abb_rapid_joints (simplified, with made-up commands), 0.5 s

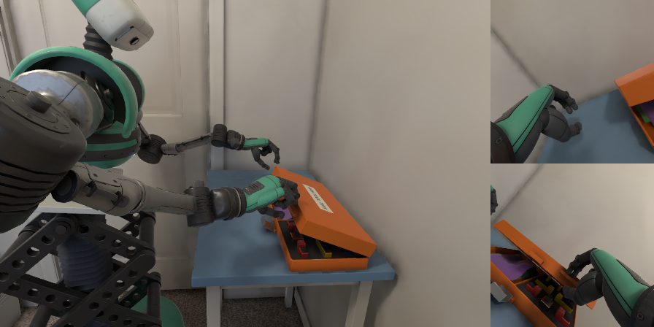R joints 32 94 -65 139 -54 -48 126, 462 -247 886, 73 14 -67, 66 12 74, 25, tips 15 27 124, 24 65 125, 7 68 126, -10 41 66, -22 39 60. L joints 28 32 -35 119 -10 -60 54, 581 121 865, 53 -7 -84, -85 -4 -53, 25, tips 15 -27 124, 24 -66 126, 7 -67 125, -10 -40 66, -21 -39 60. Torso joints 201. Base. Camera 196 -760 1175, 29 90 -31, 95 -30 3
T_ROB_R: MoveAbsJ [32.4,94.0,-65.0,139.0,-54.1,-48.4,125.9], v10, fine, tool0;
T_ROB_R: g_MoveTo 24.8;
T_ROB_R: Set_thumb [15.1,26.9,124.4];
T_ROB_R: Set_index [23.8,65.1,124.9];
T_ROB_R: Set_middle [6.5,68.2,125.9];
T_ROB_R: Set_ring [-9.8,40.5,66.3];
T_ROB_R: Set_little [-21.7,38.8,59.9];
T_ROB_L: MoveAbsJ [27.5,32.2,-34.8,119.1,-10.3,-60.0,54.5], v10, fine, tool0;
T_ROB_L: g_MoveTo 24.8;
T_ROB_L: Set_thumb [15.1,-26.8,124.2];
T_ROB_L: Set_index [23.9,-66.5,125.6];
T_ROB_L: Set_middle [6.6,-66.7,125.5];
T_ROB_L: Set_ring [-9.8,-39.8,65.9];
T_ROB_L: Set_little [-21.1,-38.7,60.0];
Set_torso [201.2];
Set_base [0.0,0.0,0.0];

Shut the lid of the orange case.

T_ROB_R: MoveAbsJ [29.0,90.9,-68.1,136.8,-60.6,-51.7,127.6], v80, fine, tool0;
T_ROB_R: g_MoveTo 26.7;
T_ROB_R: Set_thumb [15.3,26.4,124.7];
T_ROB_R: Set_index [23.8,66.3,124.9];
T_ROB_R: Set_middle [5.5,70.3,127.0];
T_ROB_R: Set_ring [-9.8,40.6,66.1];
T_ROB_R: Set_little [-21.5,38.8,59.8];
T_ROB_L: MoveAbsJ [27.6,32.2,-34.8,119.0,-10.4,-60.0,54.5], v10, fine, tool0;
T_ROB_L: g_MoveTo 25.1;
T_ROB_L: Set_thumb [14.9,-26.2,124.5];
T_ROB_L: Set_index [23.5,-67.2,126.0];
T_ROB_L: Set_ring [-9.9,-39.8,65.7];
T_ROB_L: Set_little [-20.8,-38.7,60.0];
Set_base [0.1,0.0,0.0];
